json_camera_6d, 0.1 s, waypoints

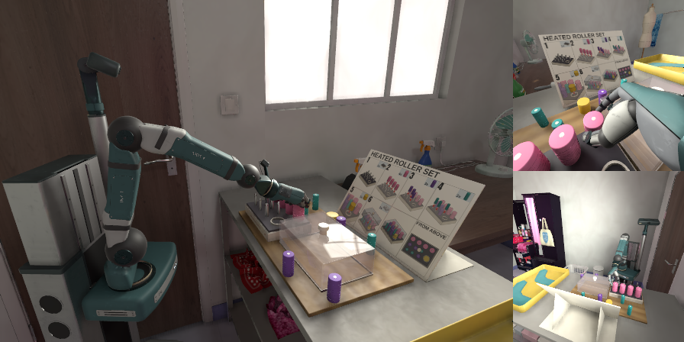R 148 117 996, 34 48 81, 88 13 -45, 28, tips 15 17 124, 15 76 126, 6 45 63. Base. Camera 550, -2 -95 -32
{"arm": {"position": [0.148, 0.117, 0.996], "rotation": [0.320, -0.869, 0.378, 0.883, 0.129, -0.452], "gripper": 0.028, "thumb": [0.015, 0.017, 0.124], "index": [0.015, 0.076, 0.126], "middle": [0.006, 0.045, 0.063]}, "base": [0.000, 0.000, 0.000]}

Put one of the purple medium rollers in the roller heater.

{"arm": {"position": [0.150, 0.104, 0.991], "rotation": [0.322, -0.868, 0.378, 0.881, 0.128, -0.455], "gripper": 0.027, "thumb": [0.015, 0.018, 0.124], "index": [0.015, 0.075, 0.126], "middle": [0.006, 0.045, 0.069]}, "base": [0.000, 0.000, 0.000]}
